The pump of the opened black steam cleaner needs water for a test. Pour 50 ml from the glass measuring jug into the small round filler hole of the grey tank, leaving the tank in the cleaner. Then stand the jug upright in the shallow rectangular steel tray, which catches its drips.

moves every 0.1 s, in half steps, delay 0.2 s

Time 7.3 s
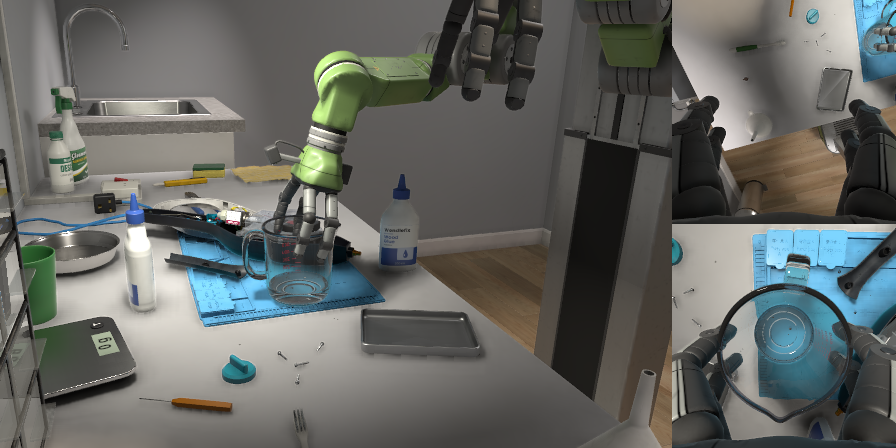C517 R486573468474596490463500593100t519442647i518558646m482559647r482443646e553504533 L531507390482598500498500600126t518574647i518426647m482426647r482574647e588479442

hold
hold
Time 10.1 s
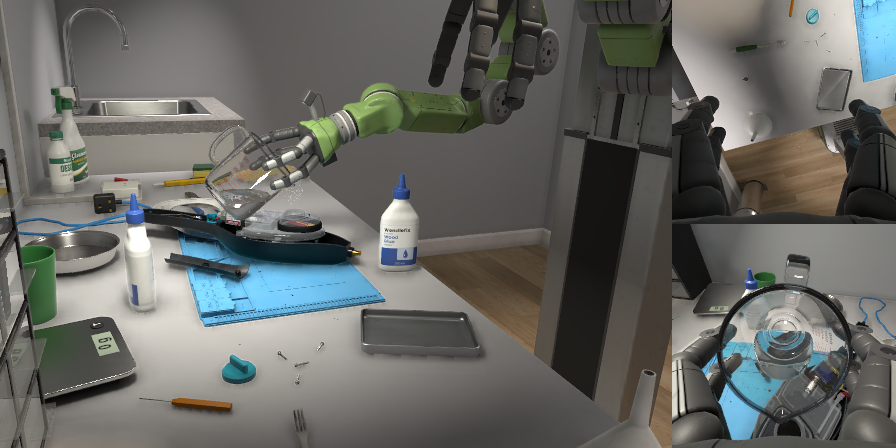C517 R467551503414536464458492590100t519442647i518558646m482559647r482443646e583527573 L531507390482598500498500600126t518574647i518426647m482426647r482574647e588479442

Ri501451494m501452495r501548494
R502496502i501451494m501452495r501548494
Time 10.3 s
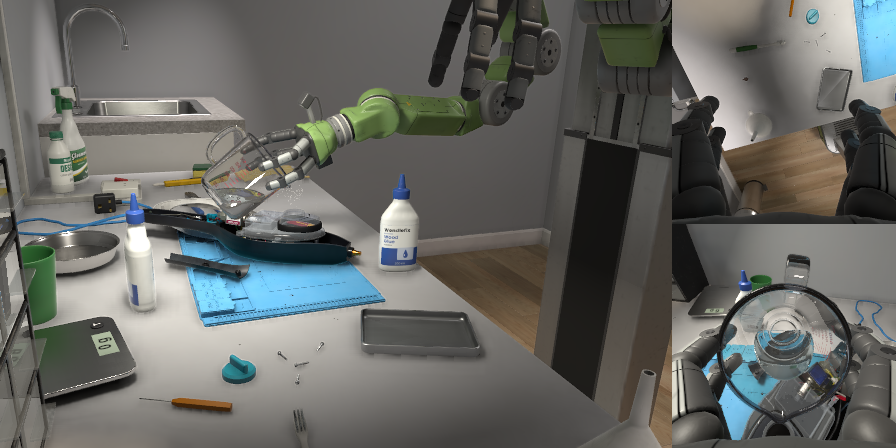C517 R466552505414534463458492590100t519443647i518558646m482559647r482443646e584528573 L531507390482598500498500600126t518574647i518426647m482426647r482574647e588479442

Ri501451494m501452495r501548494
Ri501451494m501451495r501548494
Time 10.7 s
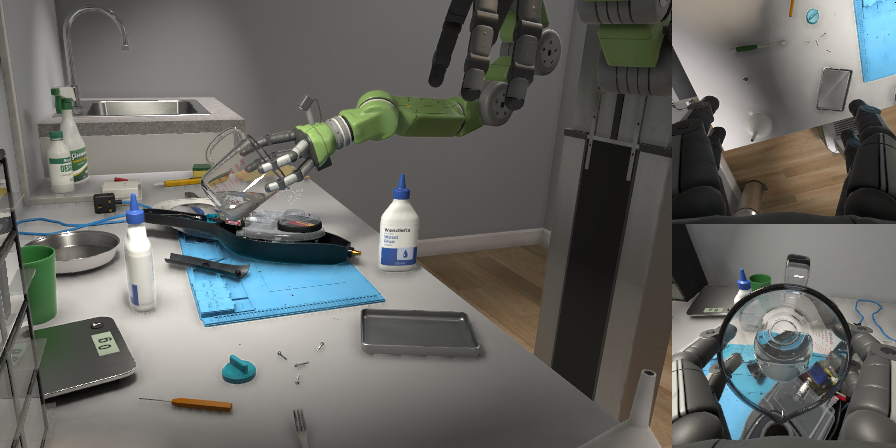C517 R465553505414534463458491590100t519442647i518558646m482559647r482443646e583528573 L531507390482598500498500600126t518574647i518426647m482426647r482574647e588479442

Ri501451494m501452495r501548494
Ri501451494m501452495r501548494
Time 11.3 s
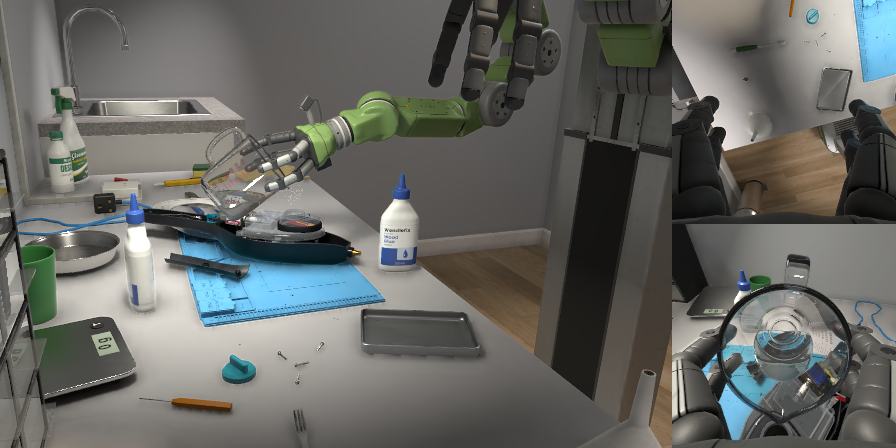C517 R465552506413533463458491591100t519443647i518558646m482559647r482443646e584528573 L531507390482598500498500600126t518574647i518426647m482426647r482574647e588479442

Ri501451494m502452495r501548494
Ri501451494m502452495r502548494
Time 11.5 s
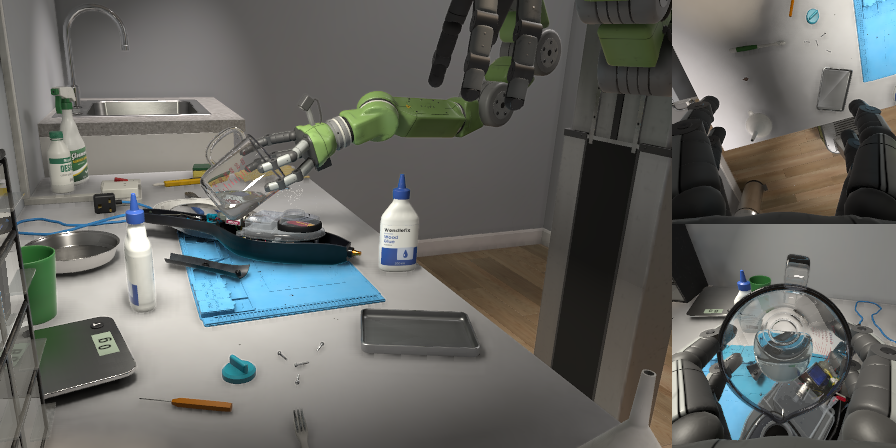C517 R465552506413533463458491591100t519442647i518558646m482559647r482443646e584528573 L531507390482598500498500600126t518574647i518426647m482426647r482574647e588479442

Ri501451494m502452495r502548494
Ri502451494m502452495r502548494
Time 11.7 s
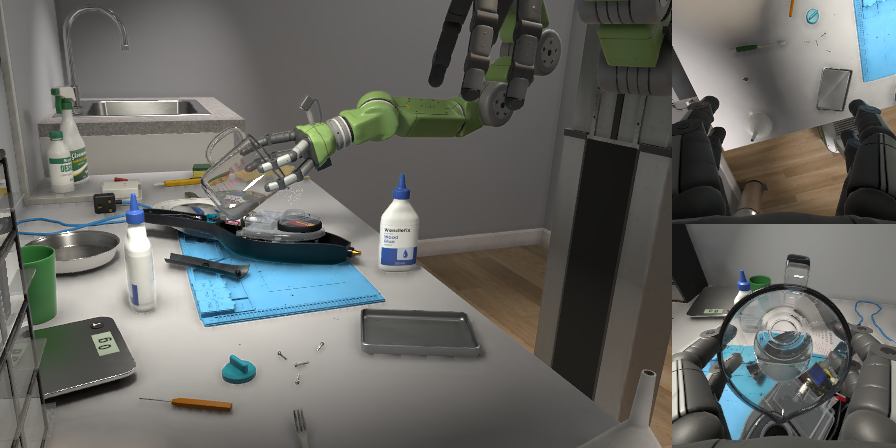C517 R465552506413533463458491591100t518442647i518558646m482559647r482443646e584528573 L531507390482598500498500600126t518574647i518426647m482426647r482574647e588479442

Ri502451494m502452495r502548494
Ri502451494m502452495r502548494
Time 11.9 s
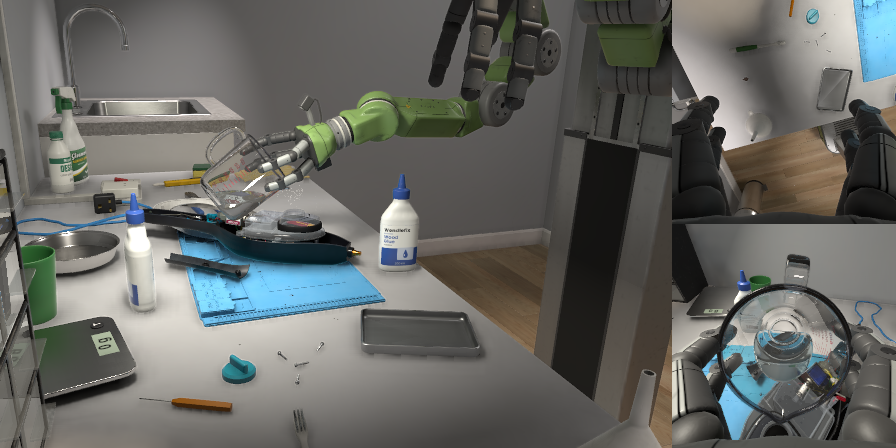C517 R465552506413533463458491591100t518442647i518558646m482559647r482443646e584528573 L531507390482598500498500600126t518574647i518426647m482426647r482574647e588479442

R504496502i502451494m502452495r502548494
Ri502451494m502452495r502548494
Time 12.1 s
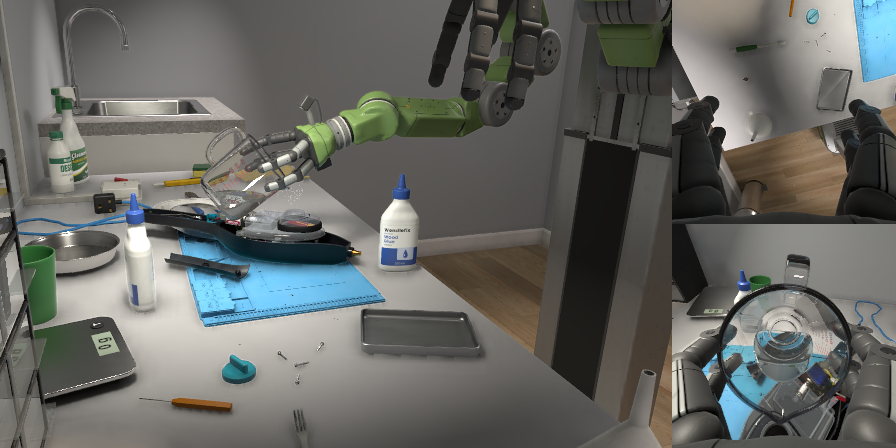C517 R465552506413533463458491591100t518442647i518558646m482559647r482443646e584528573 L531507390482598500498500600126t518574647i518426647m482426647r482574647e588479442

R504496502498500504500i502451494m502452495r502548494
R504494504498500506500i502451494m502452495r502548494
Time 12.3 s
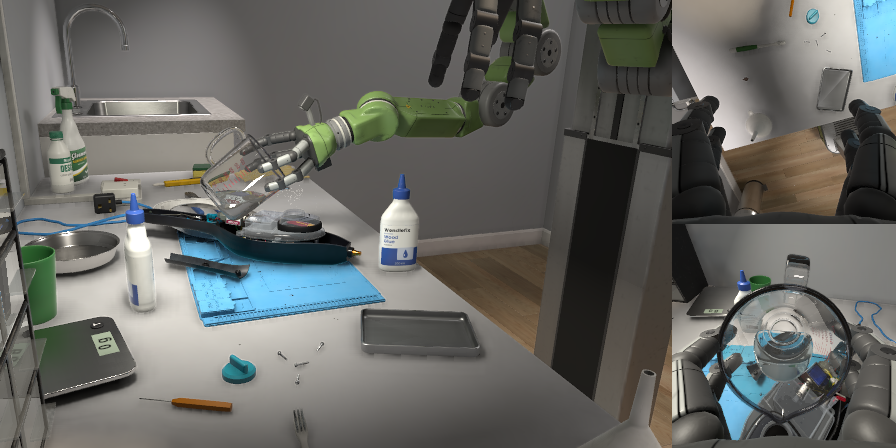C517 R465552506413533463458491591100t518442647i518558646m482559647r482443646e584528573 L531507390482598500498500600126t518574647i518426647m482426647r482574647e588479442

R504496504498500508500i502451494m502452495r502548494
R506498504498500508500i502451494m502452495r502548494
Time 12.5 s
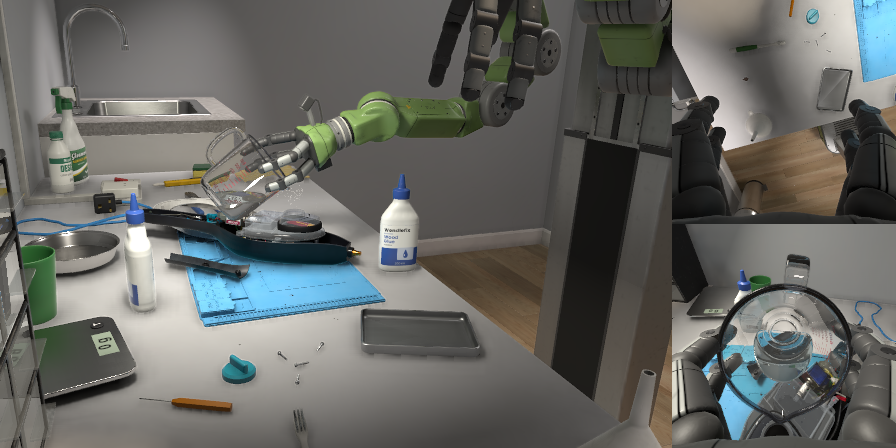C517 R466553506413533463458491591100t518442647i518558646m482559647r482443646e584528573 L531507390482598500498500600126t518574647i518426647m482426647r482574647e588479442

R506500502496502508500i502451494m502452495r502548494
R506500502496502508500i502451494m502452495r502548494
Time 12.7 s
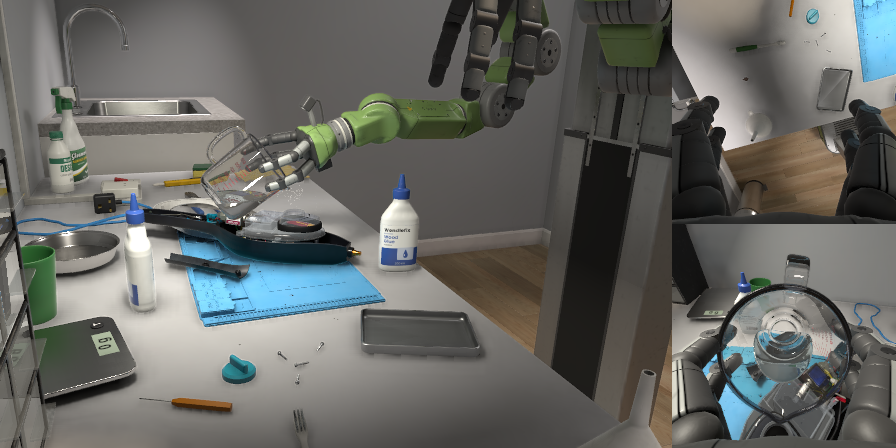C517 R466552506412531463459491591100t518442647i518558646m482559647r482443646e584529574 L531507390482598500498500600126t518574647i518426647m482426647r482574647e588479442

R504502504498500508500i502451494m502451495r502548494
R504504504498500508500i502451494m502451495r502548494
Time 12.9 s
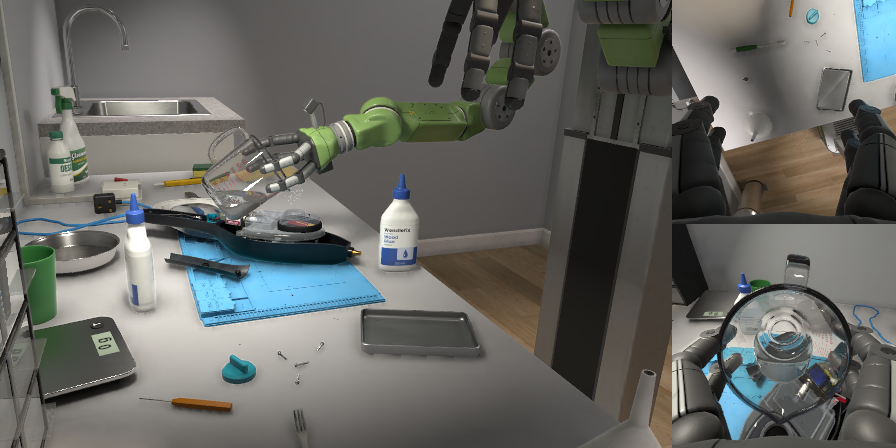C517 R466553506412529463459491591100t518442647i518558646m482559647r482443646e585530574 L531507390482598500498500600126t518574647i518426647m482426647r482574647e588479442

R504504504i502451494m502452495r502548494
R506506504498502506500i502451494m502451495r502548494
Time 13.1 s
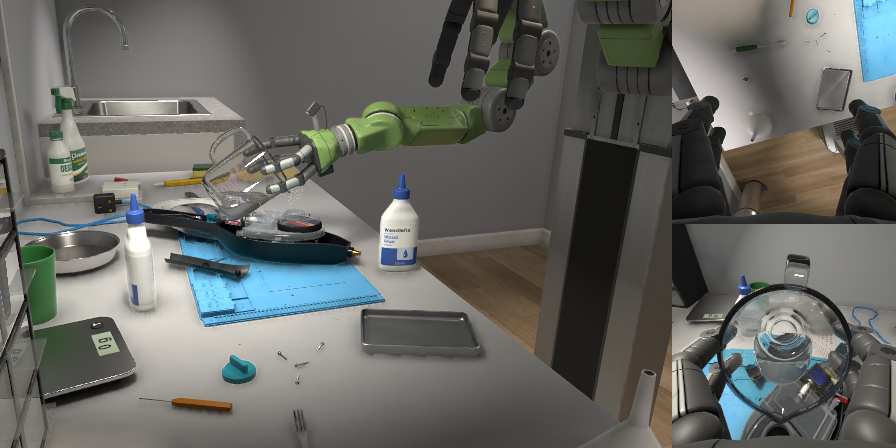C517 R466554506411526463460490591100t518442647i518558646m482559647r482443646e585532574 L531507390482598500498500600126t518574647i518426647m482426647r482574647e588479442

R506508504498502506500i502451494m502451495r502548494
R506508504498500508500i502451494m502451495r502548494
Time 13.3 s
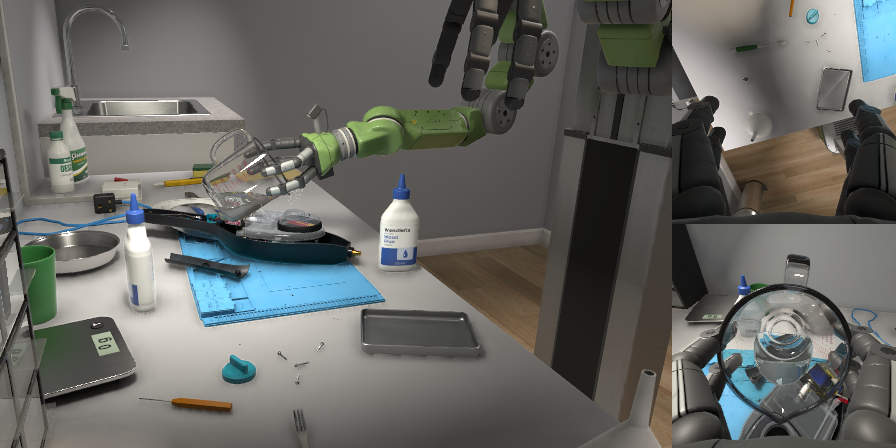C517 R467554506410525463460490591100t518442647i518558646m482559647r482443646e586533574 L531507390482598500498500600126t518574647i518426647m482426647r482574647e588479442

R504504502498500506500i502451494m502452495r502548494
R504504504498500506500i502451494m502452495r502548494
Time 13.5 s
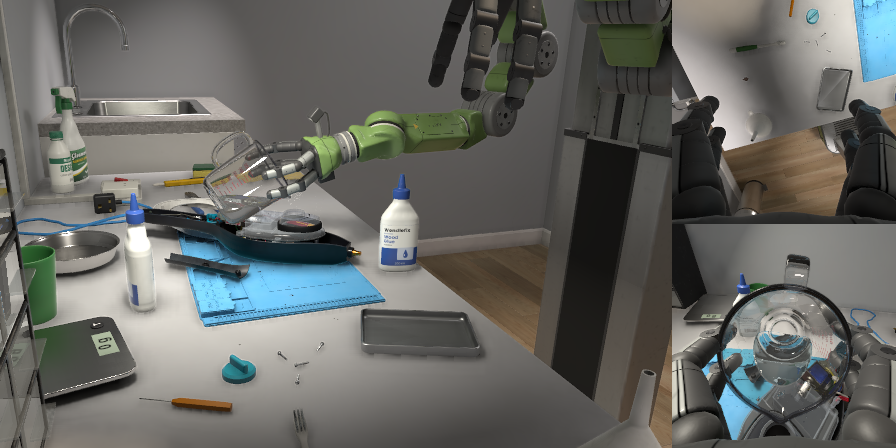C517 R467556506410524464461490592100t518442647i518558646m482559647r482443646e586534575 L531507390482598500498500600126t518574647i518426647m482426647r482574647e588479442

R504502504i502451494m502451495r502548494
R504502504498500504500i502451494m502451495r502548494
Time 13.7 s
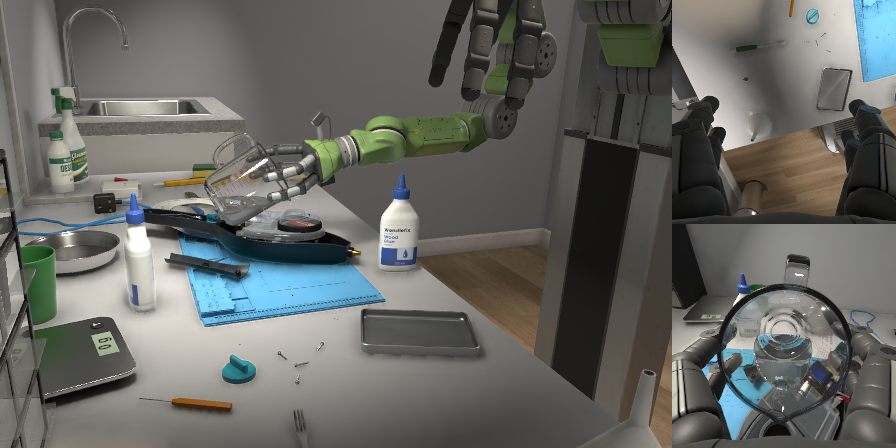C517 R467557506409522464461489591100t518442647i518558646m482559647r482443646e586536575 L531507390482598500498500600126t518574647i518426647m482426647r482574647e588479442

R502498502498502504500i502451494m502451495r502548494
R502496502498502504500i502451494m502451495r502548494
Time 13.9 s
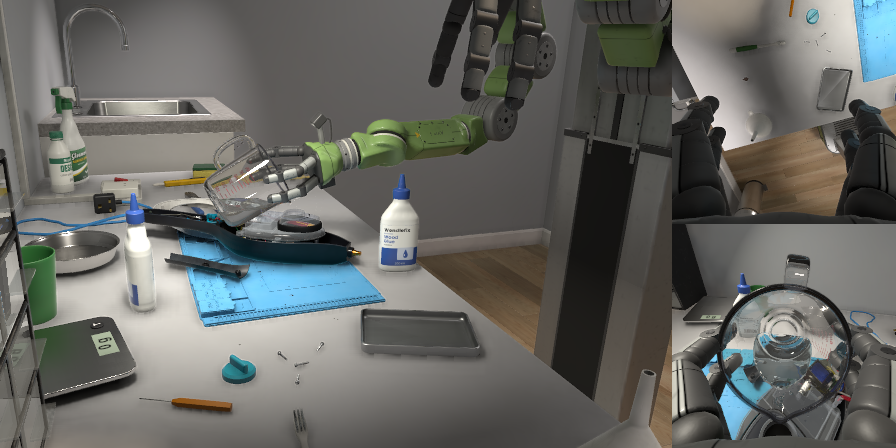C517 R468558506409521464461489592100t518442647i518558646m482559647r482443646e587537575 L531507390482598500498500600126t518574647i518426647m482426647r482574647e588479442

R504496504498500504500i502451494m502451495r502548494
R504498504498500504500i502451494m502451495r502548494
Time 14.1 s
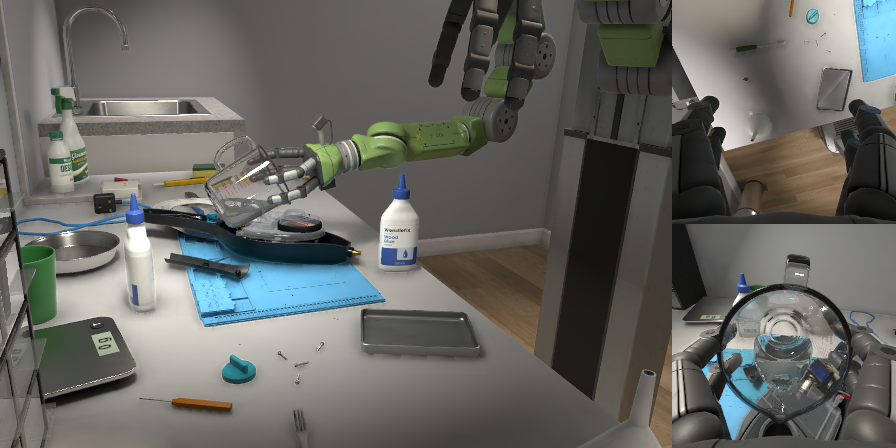C517 R468558506409520464462489592100t518442647i518558646m482559647r482443646e587537575 L531507390482598500498500600126t518574647i518426647m482426647r482574647e588479442

R504498504498500506500i502451494m502451495r502548494e500516500 Le498498498
Ri502451494m502451495r502548494
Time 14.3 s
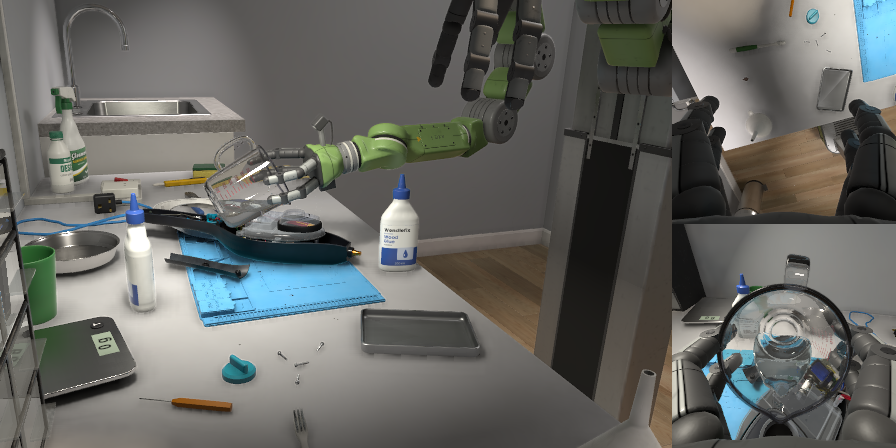C517 R468558506409519464462489592100t518442647i518558646m482559647r482443646e587538575 L531507390482598500498500600126t518574647i518426647m482426647r482574647e588479442

R504496504498500504500i502451494m502451495r502548494
R502496504498500504500i502451494m502451495r502548494
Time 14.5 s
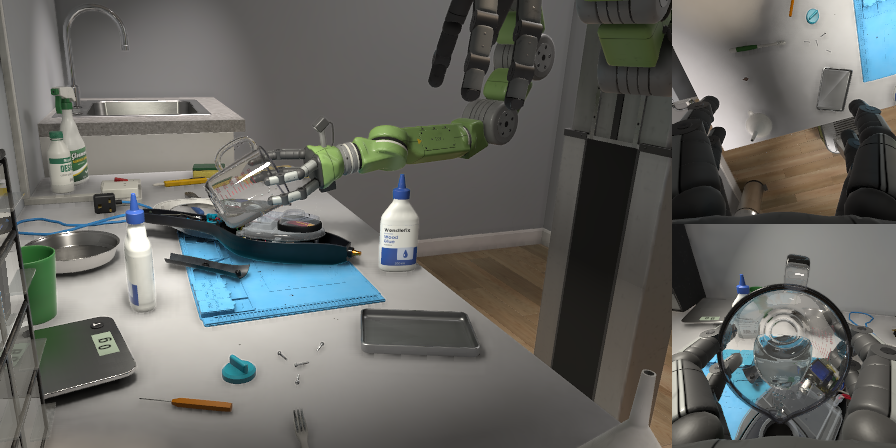C517 R468558506408518464462489592100t518442647i518558646m482559647r482443646e587539575 L531507390482598500498500600126t518574647i518426647m482426647r482574647e588479442

R504498504498500504500i502451494m502451495r502548494
R504496504498500504500i502451494m502451495r502548494
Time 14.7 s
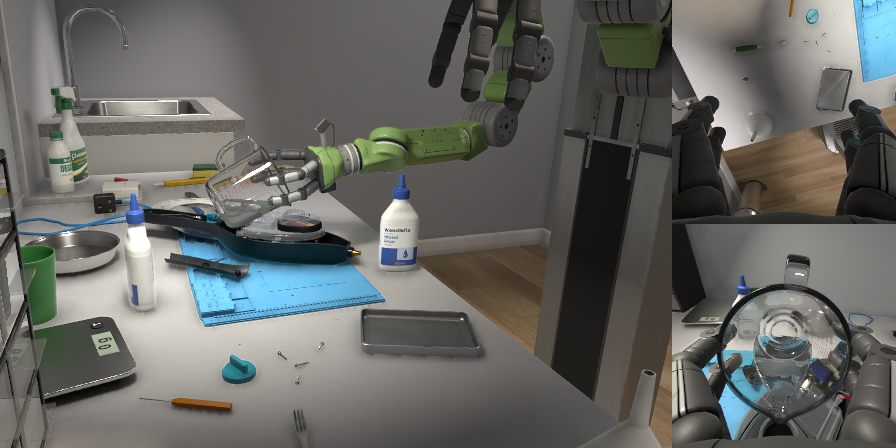C517 R468558506408517464462489592100t518442647i518558646m482559647r482443646e587540575 L531507390482598500498500600126t518574647i518426647m482426647r482574647e588478442

R504496502498500504500i502451494m502451495r502548494
R502498502498500504500i502451494m502451495r502548494
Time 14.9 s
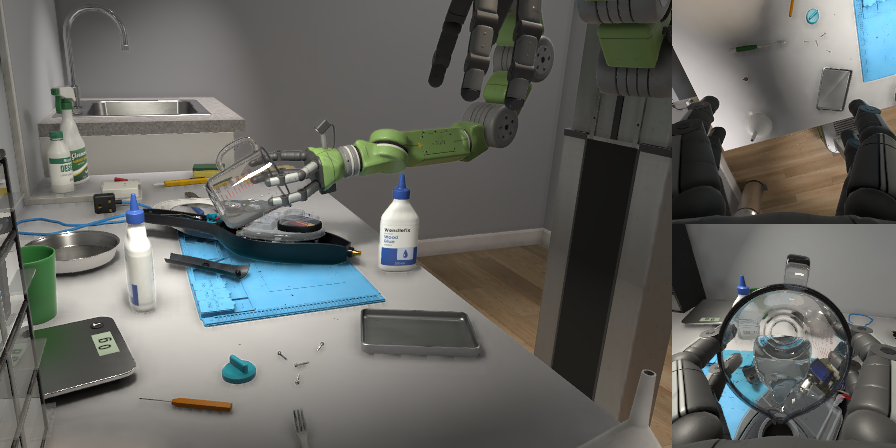C517 R468559507408516464462489592100t518442647i518558646m482559647r482443646e588540576 L531507390482598500498500600126t518574647i518426647m482426647r482574647e588478442

R502496502498500504500i502451494m502451495r502548494
R502496504498500504500i502451494m502451495r502548494
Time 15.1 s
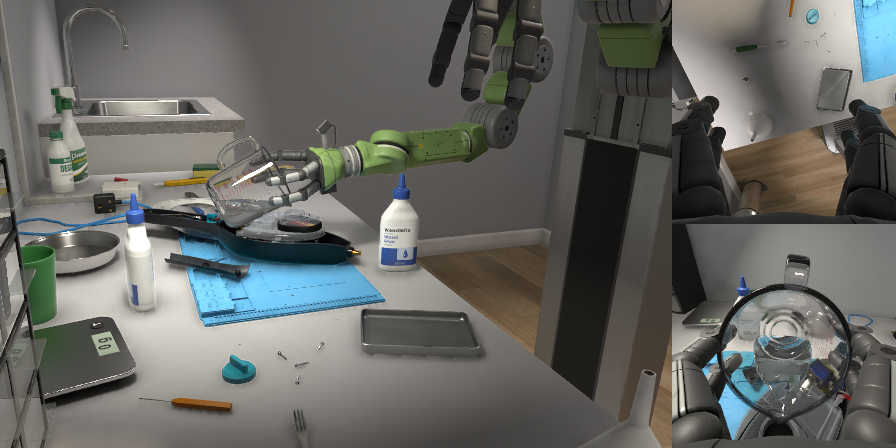C517 R468559507408515464462489592100t518442647i518558646m482559647r482443646e588541576 L531507390482598500498500600126t518574647i518426647m482426647r482574647e588478442

R504496504498500504500i502451494m502451495r502548494
R504496504498500504500i502451494m502451495r502548494
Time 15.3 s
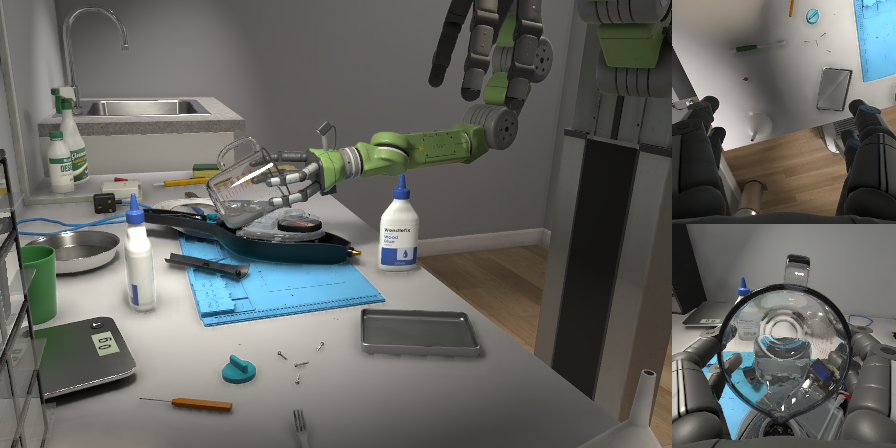C517 R468559506408514464462490592100t518442647i518558646m482559647r482443646e588542576 L531507390482598500498500600126t518574647i518426647m482426647r482574647e588478442

R504496502498500504500i502451494m502451495r502548494
R502496504498500504500i502451494m502451495r502548494
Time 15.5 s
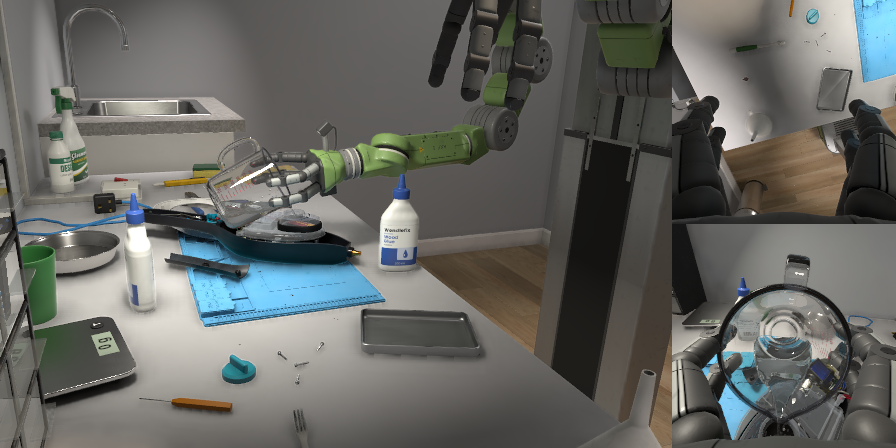C517 R468559507408513464463490592100t518442647i518558646m482559647r482443646e588542576 L531507390482598500498500600126t518574647i518426647m482426647r482574647e588478442

R502494504498500506500i502451494m502451495r502548494
Ri502451494m502451495r502548494
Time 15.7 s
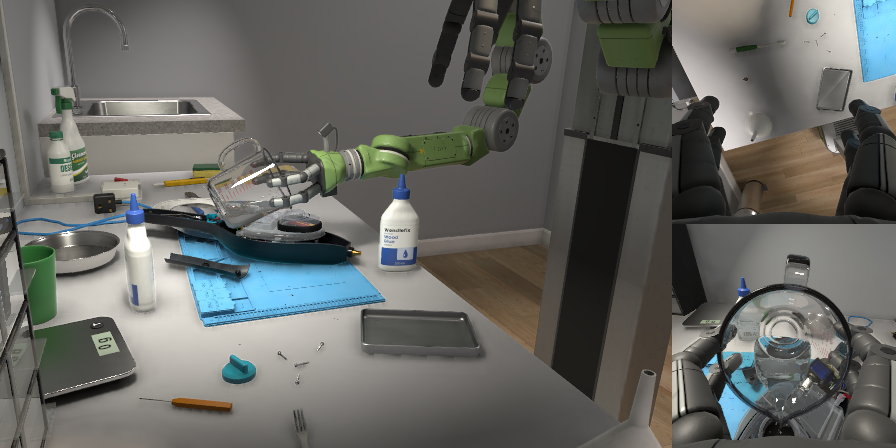C517 R469559507408513464463490592100t518442647i518558646m482559647r482443646e588543576 L531507390482598500498500600126t518574647i518426647m482426647r482574647e588478442

Ri502451494m502451495r502548494
R504494502498500504500i502451494m502451495r502548494
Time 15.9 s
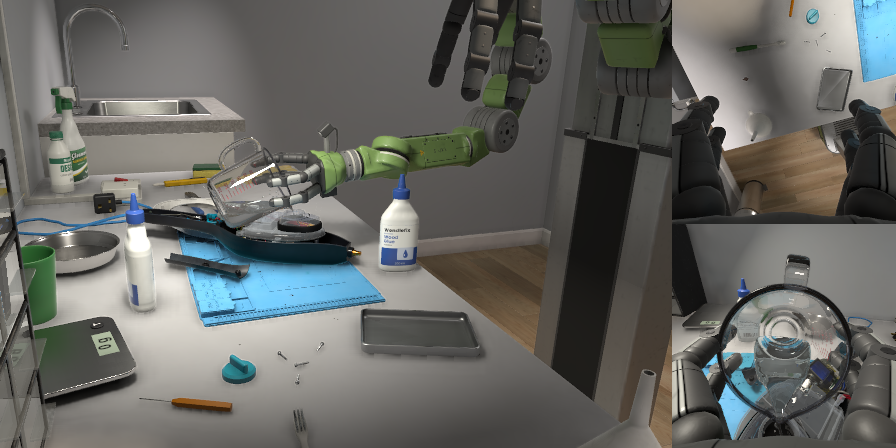C517 R469559507407511464463490592100t518442647i518558646m482559647r482443646e588543576 L531507390482598500498500600126t518574647i518426647m482426647r482574647e588478442

Ri502451494m502451495r502548494
R504494502498500504500i502451494m502451495r502548494
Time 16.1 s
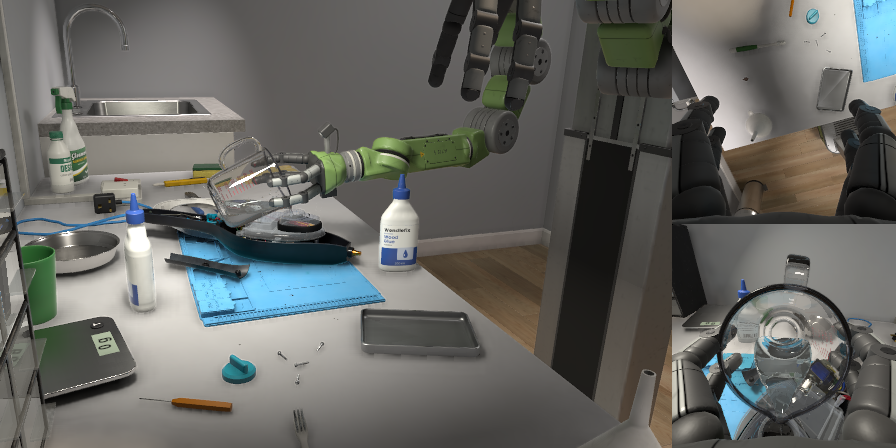C517 R469559507407511464463489592100t518442647i518558646m482559647r482443646e588544576 L531507390482598500498500600126t518574647i518426647m482426647r482574647e588478442

R502494504498500504500i502451494m502451495r502548494
R502494504498500506500i502451494m502451495r502548494
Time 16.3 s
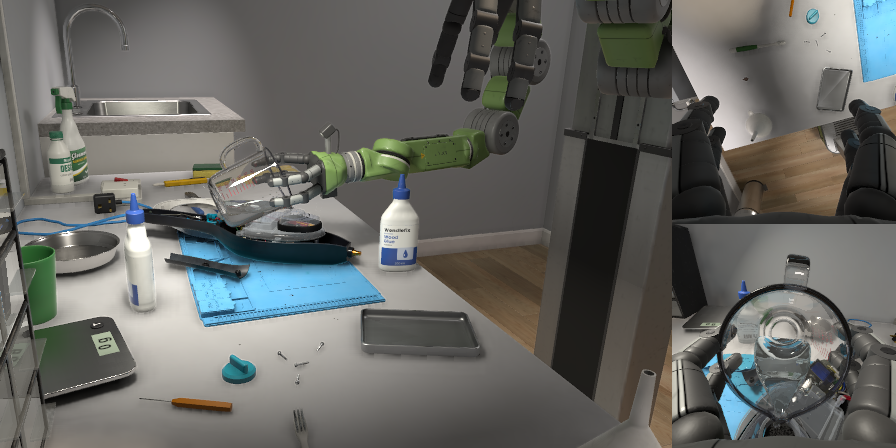C517 R469559507407510464463489592100t518442647i518558646m482559647r482443646e589544576 L531507390482598500498500600126t518574647i518426647m482426647r482574647e588478442

Ri502451494m502451495r502548494
Ri502451494m502451495r502548494
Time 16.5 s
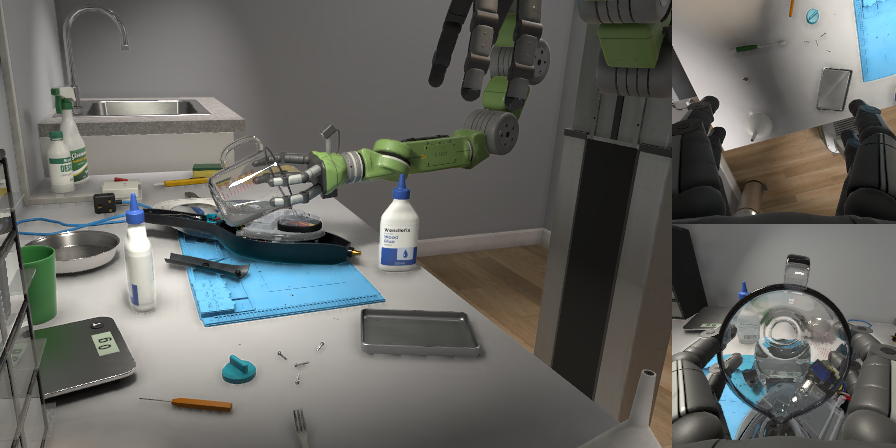C517 R469559507407509464463489592100t518442647i518558646m482559647r482443646e589545576 L531507390482598500498500600126t518574647i518426647m482426647r482574647e588478442

R504496502498500504500i502451494m502451495r502548494
Ri502451494m502451495r502548494
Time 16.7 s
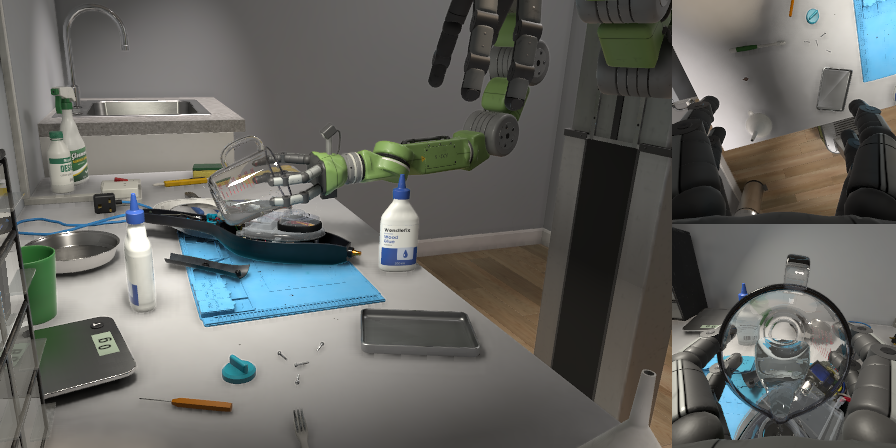C517 R469559507407508464463489592100t518442647i518558646m482559647r482443646e589545577 L531507390482598500498500600126t518574647i518426647m482426647r482574647e588478442

Ri502451494m502451495r502548494
Ri502451494m502451495r502548494
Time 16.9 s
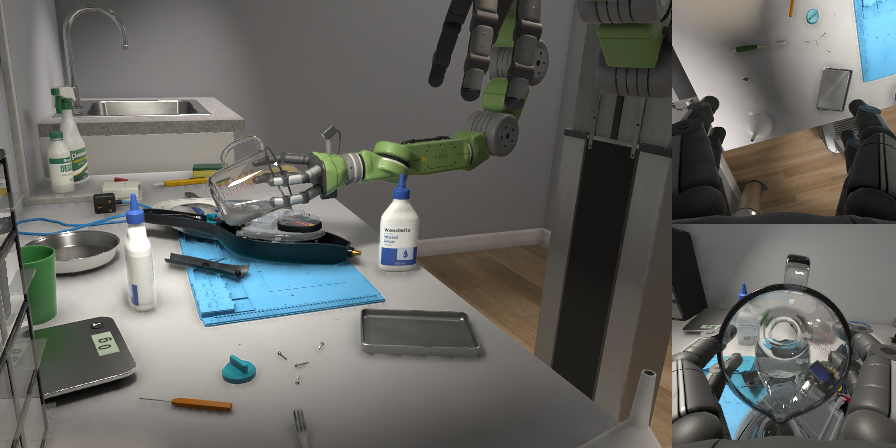C517 R469559507407507464463489592100t518442647i518558646m482559647r482443646e589546577 L531507390482598500498500600126t518574647i518426647m482426647r482574647e588478442

R502494504i502451494m502451495r502548494
Ri502451494m502451495r502548494
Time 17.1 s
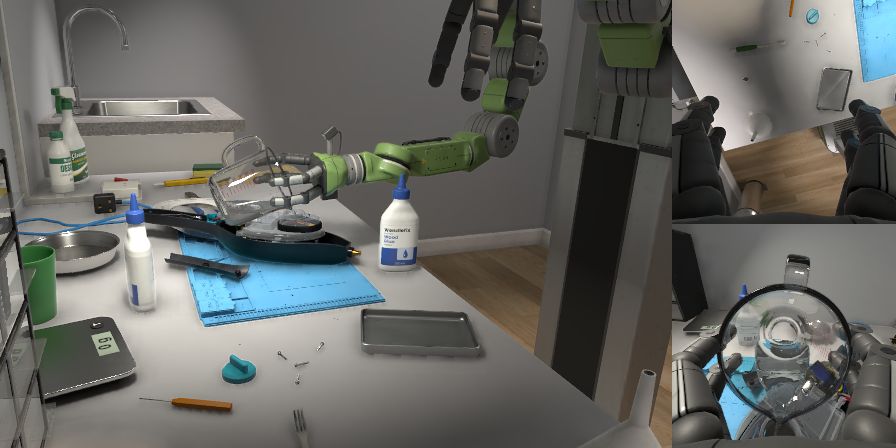C517 R469559507407507464463489592100t518442647i518558646m482559647r482443646e589546577 L531507390482598500498500600126t518574647i518426647m482426647r482574647e588478442

Ri502451494m502451495r502548494
Ri502451494m502451495r502548494
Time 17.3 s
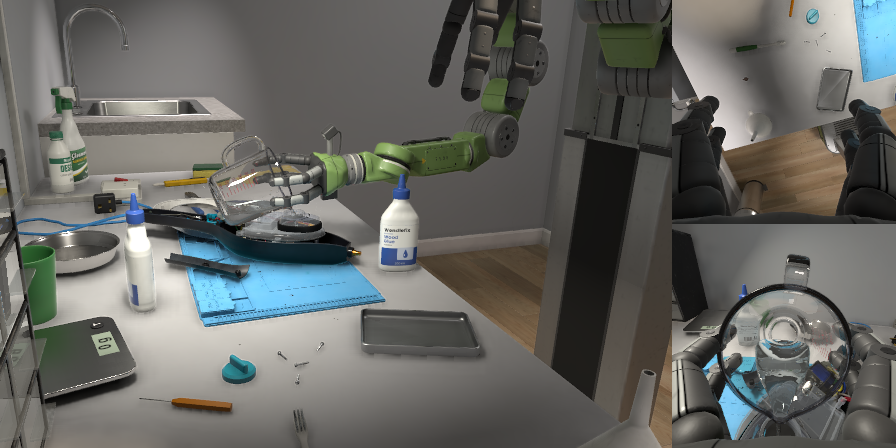C517 R469559507407507464463489592100t518442647i518558646m482559647r482443646e589546577 L531507390482598500498500600126t518574647i518426647m482426647r482574647e588478442

Ri502451494m502451495r502548494
Ri502451494m502451495r502548494
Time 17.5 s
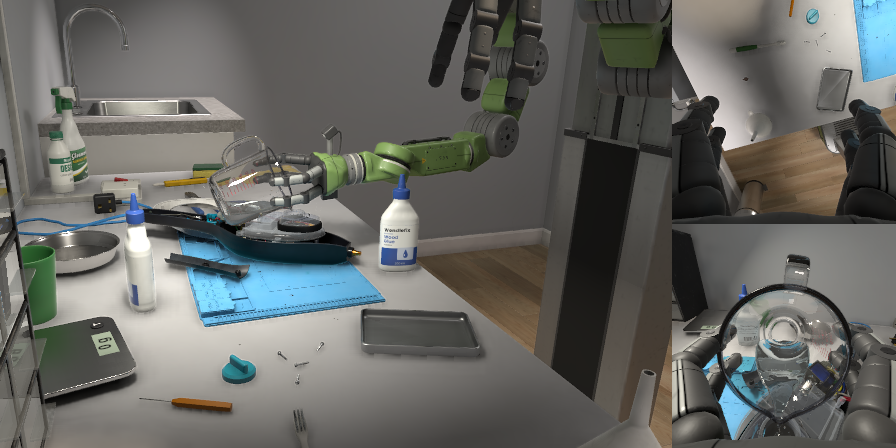C517 R470559507407507464463489592100t518442647i518558646m482559647r482443646e589546577 L531507390482598500498500600126t518574647i518426647m482426647r482574647e588478442

Ri502451494m502451495r502548494
Ri502451494m502451495r502548494
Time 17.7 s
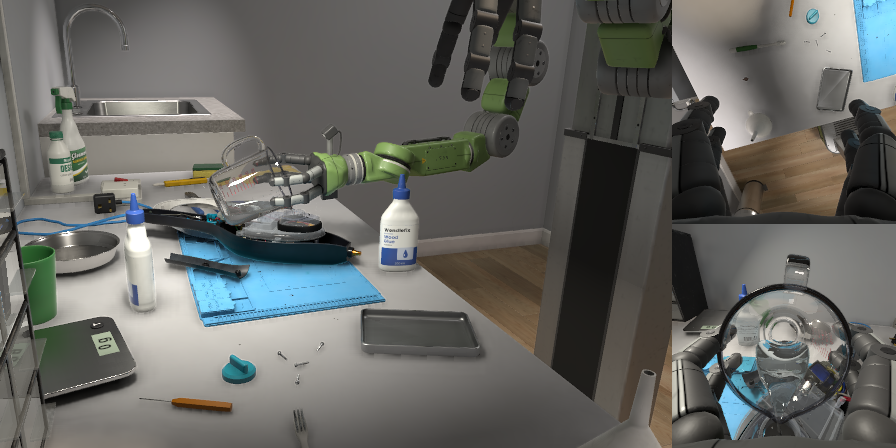C517 R470559507407507464463489592100t518442647i518558646m482559647r482443646e589546577 L531507390482598500498500600126t518574647i518426647m482426647r482574647e588478442

Ri502451494m502451495r502548494
Ri502451494m502451495r502548494
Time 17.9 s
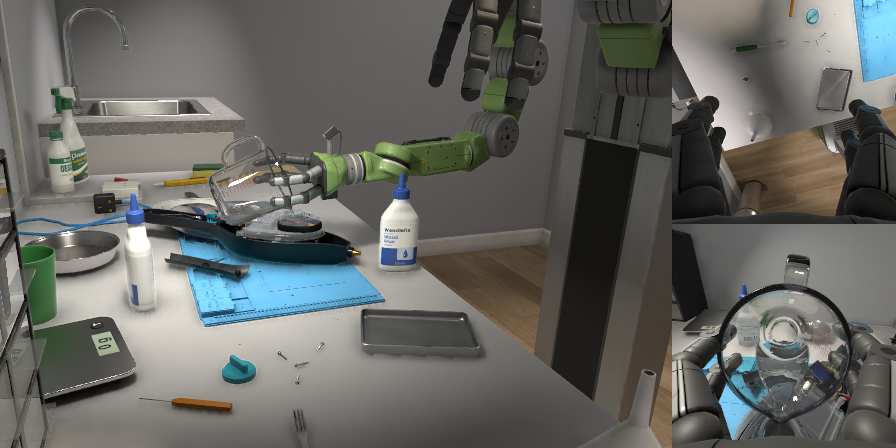C517 R469559507407507464463489592100t518442647i518558646m482559647r482443646e589546577 L531507390482598500498500600126t518574647i518426647m482426647r482574647e588478442

R502492502i502451494m502451495r502548494
Ri502451494m502451495r502548494
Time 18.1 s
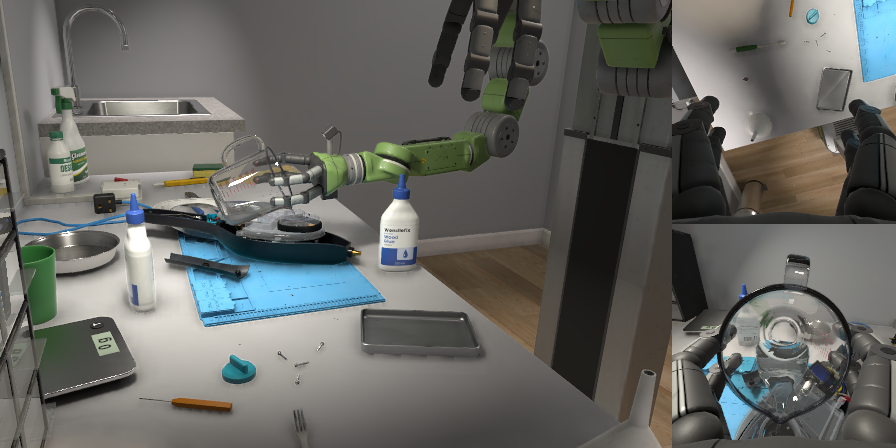C517 R469559507407507464463489592100t518442647i518558646m482559647r482443646e589546577 L531507390482598500498500600126t518574647i518426647m482426647r482574647e588478442

Ri502451494m502451495r502548494
Ri502451494m502451495r502548494
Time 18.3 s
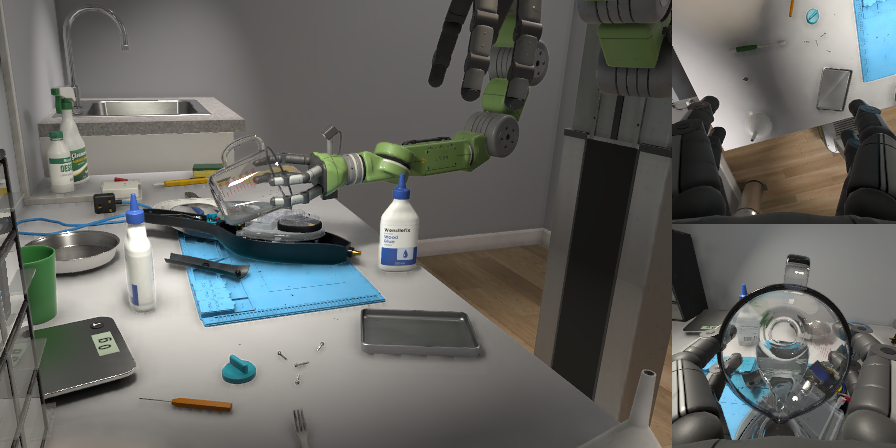C517 R470559507407507464463489592100t518442647i518558646m482559647r482443646e589546577 L531507390482598500498500600126t518574647i518426647m482426647r482574647e588478442

Ri502451494m502451495r502548494
Ri502451494m502451495r502548494
